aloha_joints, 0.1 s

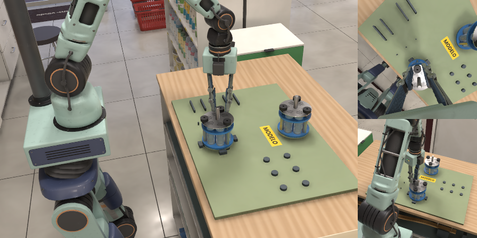R joints 12 23 17 116 -10 42 -56, 455 21 134, 0 0 -100, 92 -39 0, 30. Torso joints 438. Base. Camera 148 -1032 832, 13 82 -56, 98 -20 -7
[0.209, 0.401, 0.302, 2.031, -0.173, 0.732, -0.975, 0.22, 0.438, 0.000, 0.000, 0.000]

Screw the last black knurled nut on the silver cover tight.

[0.326, 0.419, 0.442, 2.030, -0.257, 0.744, -1.382, 0.22, 0.437, 0.000, 0.000, 0.000]
